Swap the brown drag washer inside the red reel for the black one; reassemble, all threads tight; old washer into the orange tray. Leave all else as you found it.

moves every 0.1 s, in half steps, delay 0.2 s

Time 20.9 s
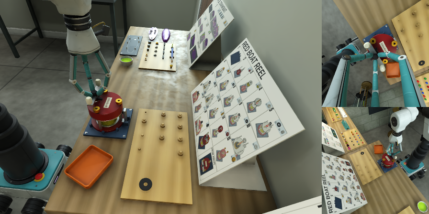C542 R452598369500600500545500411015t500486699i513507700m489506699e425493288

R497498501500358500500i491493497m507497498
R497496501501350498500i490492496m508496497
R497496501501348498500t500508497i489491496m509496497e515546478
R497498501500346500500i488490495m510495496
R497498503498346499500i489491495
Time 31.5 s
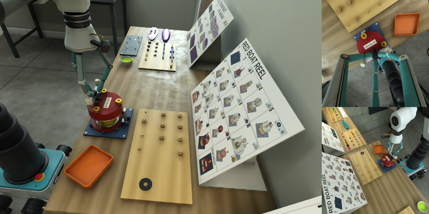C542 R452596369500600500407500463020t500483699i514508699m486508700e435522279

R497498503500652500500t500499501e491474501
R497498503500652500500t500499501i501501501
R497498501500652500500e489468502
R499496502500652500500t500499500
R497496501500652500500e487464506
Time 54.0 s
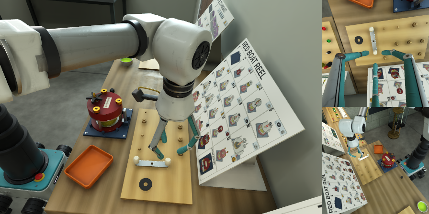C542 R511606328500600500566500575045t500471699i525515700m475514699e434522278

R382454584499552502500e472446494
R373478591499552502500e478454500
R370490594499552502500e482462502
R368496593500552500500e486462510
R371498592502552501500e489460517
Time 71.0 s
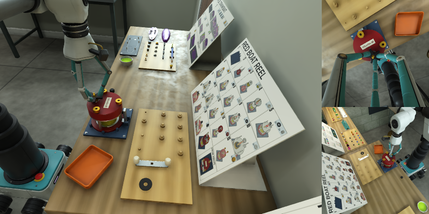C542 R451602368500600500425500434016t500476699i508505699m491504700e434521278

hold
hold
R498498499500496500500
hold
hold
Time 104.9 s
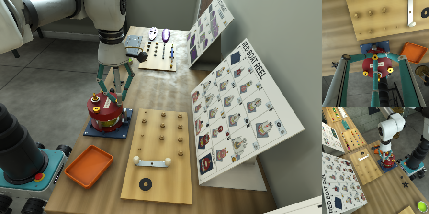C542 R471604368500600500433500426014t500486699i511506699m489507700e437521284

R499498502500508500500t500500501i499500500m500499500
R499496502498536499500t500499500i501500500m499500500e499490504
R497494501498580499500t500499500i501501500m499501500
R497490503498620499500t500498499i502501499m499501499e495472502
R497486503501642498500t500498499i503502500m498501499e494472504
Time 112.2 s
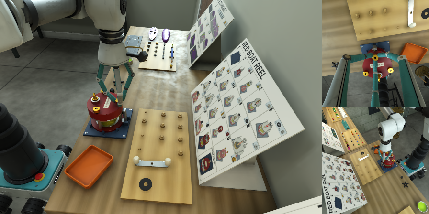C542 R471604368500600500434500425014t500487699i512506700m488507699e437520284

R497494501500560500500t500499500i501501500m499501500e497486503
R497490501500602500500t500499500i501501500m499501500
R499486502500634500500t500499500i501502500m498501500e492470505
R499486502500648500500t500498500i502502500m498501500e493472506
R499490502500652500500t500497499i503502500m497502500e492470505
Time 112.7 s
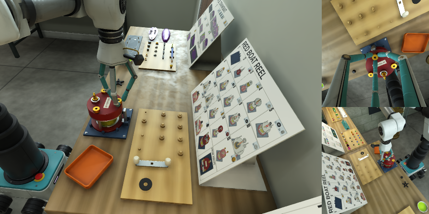C542 R471604368500600500411500454018t500484700i513507700m486508699e436518284

R499492504500652500500m499501500e494470510
R497496501500652500500m499501500e494472510
R497498503500652500500
R497500501500652500500e492472510
R499498502500652500500
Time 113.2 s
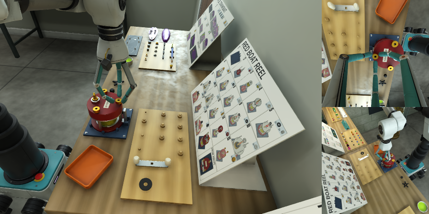C542 R471602368500600500418500558025t500481699i516509700m484510699e435511286

R499496502500652500500e490464515
R497496503500652500500
R499496502500652500500e487458518
R497498501500652500500
R499498502500652500500e486458525
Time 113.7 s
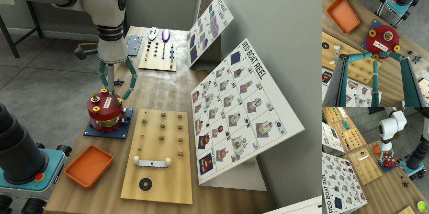C542 R471602368500600500525500597025t500481699i517509700m483510699e432503290

R497498503500652500500
R499498502500652500500e483454528
R499498502500652500500
R499496502500652500500e480452535
R497498501500652500500
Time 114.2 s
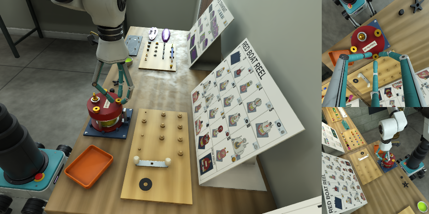C542 R471602368500600500595500533025t500481699i517509700m483510699e430495294

R497502501500652500500e478452545
R497504501500652500500
R499506504500652500500e478452558
R499508504500644500500
R499506502498604499500
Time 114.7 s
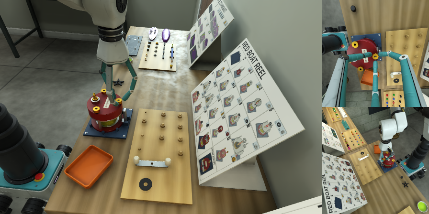C542 R471603368500600500564500423025t500481699i517509700m483510699e424483305

hold
R498500499498520499500
hold
hold
hold
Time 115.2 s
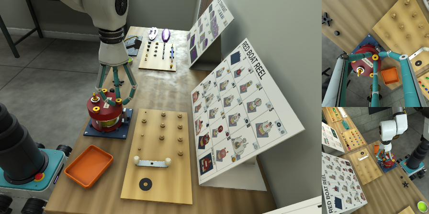C542 R471604368500600500523500403025t500481699i517509700m483510699e422479311

Rt500504500i495497499m504498500
hold
Rt500504501i495497500m504498500
Rt500499500i500501500m504497500
Rm504497500
Rt500502499i498499499m501499499
Rt500507499i492495498m506497498
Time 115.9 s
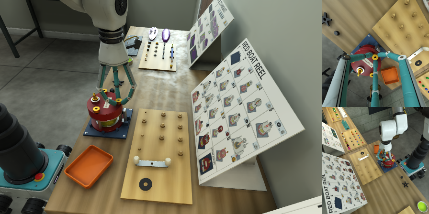C542 R471604368500600500523500403018t500483700i513508700m488507700e422479311

hold
R499498504500474500500t500505499i494497498m505497498
R497498503500426500500t500506498i493496497m506496497e516528463
R497498501500382500500i492495497m508496497
R497498501500358500500i493493497e527552440
R497498501500350500500m509497497
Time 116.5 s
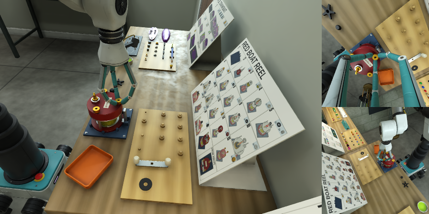C542 R471604368500600500545500411015t500486699i511509699m488506699e423480309

R497498501500348500500t500506498i492492496m510497496e526554450
R497498501500346500500t500507498i490491496m511497496
R497498501500346500500t500507498m512496496e522554459
R497498501500346500500
R497498501500348500500m511497497e518550469
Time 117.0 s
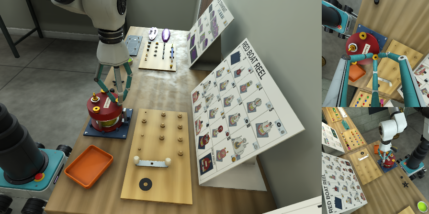C542 R471604368500600500600500498014t500486699i512509699m489506699e428491298

R497498503500348500500
R497498503500346500500e515542478
R497498503500346500500
R497498501498346499500e512538481
R497498501498346499500
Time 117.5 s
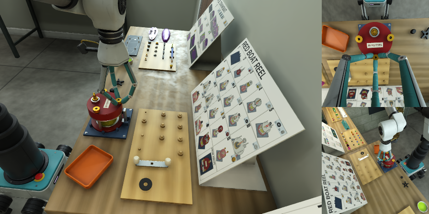C542 R471604368500600501537499593014t500487699i511509700m489507699e432502290

R497498501498346499500e511536487
R497498501500346500500
R497498501500346500500e509536486
R496498500500346500500
R497498501498346499500m512498496e508532490
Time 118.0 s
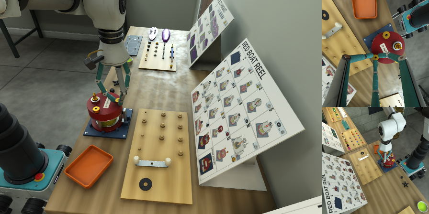C542 R471604369500600500442500581014t500487699i511509699m488507699e434509287

R497498501498348499500
R498498499498346499500e507528492
R498498499500346500500
R498498499500346500500e504528489
R498498499500374500500
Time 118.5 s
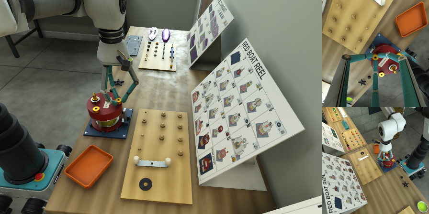C542 R471604369500600500401500484014t500486699i511508699m489507699e436516285

R498498499500420500500
hold
R499498502m513499496
hold
hold
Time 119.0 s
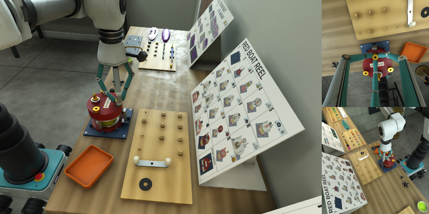C542 R471604368500600500433500425014t500486699i511508699m489507699e437520284

R499498502498506499500t500506498i492494496m509498497
R499498502498518499500t500502499i497498499m503499499
R499494502500560500500t500499500i501500500m499500500e497486503
R500490500501602498500t500499500i501500500m499500500
R497486501501634498500t500498500i501501500m498501500e490468503
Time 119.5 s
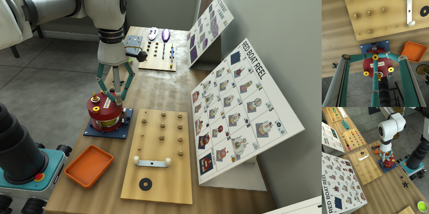C542 R471604368500600500426499433016t500485699i512508700m488508699e437519285

R497488501500648500500t500498500i502502500m498501500e493468508
R497490503500652500500t500498500m498501500e491466507
R499494504500652500500i503501500m497501500e492468510
R499496502500652500500t500499500
R497496501500652500500t500499500e492470510
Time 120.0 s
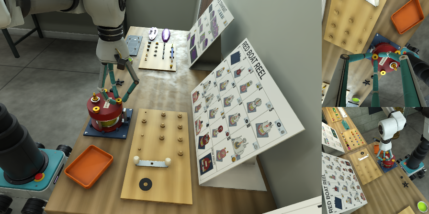C542 R471602368500600500404500528023t500482699i515510700m485510700e435512286

R497496501500652500500
R497498503500652500500e491466514
R499498504500652500500
R499498504500652500500e490464520
R499498502500652500500
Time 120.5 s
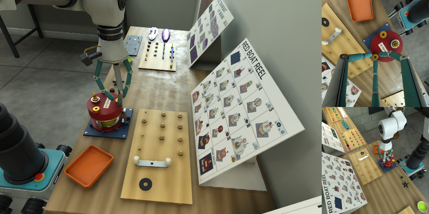C542 R471602368500600500471500596025t500481699i517510700m484510700e433507288

R497496501500652500500e486460520
R497498501500652500500e485458522
R499496502500652500500
R499496502500652500500e483456528
R499498502500652500500
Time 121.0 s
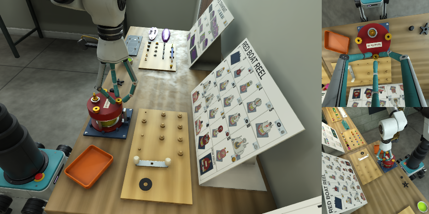C542 R471602368500600500572500570025t500481699i517510700m484510700e431498292

R497498501500652500500e479452537
R497498503500652500500
R497500501500652500500e476448546
R497506501500652500500
R499508502500652500500
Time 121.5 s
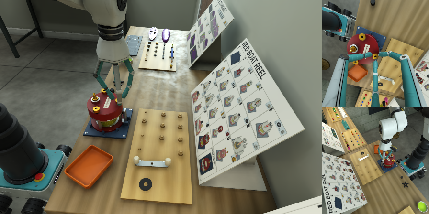C542 R471602368500600500591500458025t500481699i517510700m484510700e426486301

R499510502498644499500e478458562
R499506502498604499500e483468549
hold
R497498501501520498500
hold
